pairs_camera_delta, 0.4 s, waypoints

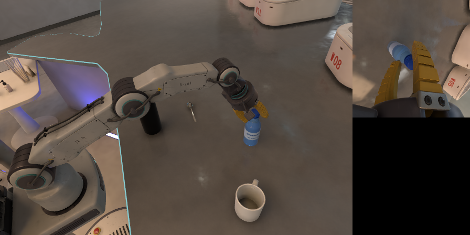R 281 -15 728, 60 45 66, 74 -63 -25, 52. Camera 686, -14 -71 -69

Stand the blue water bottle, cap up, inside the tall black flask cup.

position x=+0 y=+0 z=+0 rotation rx=+0.0 ry=+0.0 rz=+0.0 grip=-40
